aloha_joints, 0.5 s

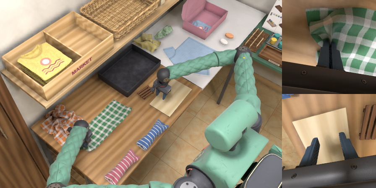R joints 80 62 -92 122 80 -83 -35, 639 -288 917, 0 0 -100, 100 9 0, 43. L joints 91 47 -114 101 85 -67 64, 768 268 820, 0 1 -100, 16 -99 0, 3. Torso joints 694. Base. Camera -25 700 2474, 39 -46 -80, -73 -68 4
[1.587, 0.829, -1.994, 1.765, 1.483, -1.162, 1.117, 0.02, 1.404, 1.080, -1.608, 2.127, 1.398, -1.447, -0.606, 0.39, 0.694, 0.000, 0.000, 0.000]

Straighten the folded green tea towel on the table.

[1.594, 0.833, -1.989, 1.771, 1.489, -1.172, 1.115, 0.14, 1.403, 1.080, -1.608, 2.127, 1.398, -1.447, -0.606, 0.39, 0.694, 0.000, 0.000, 0.000]
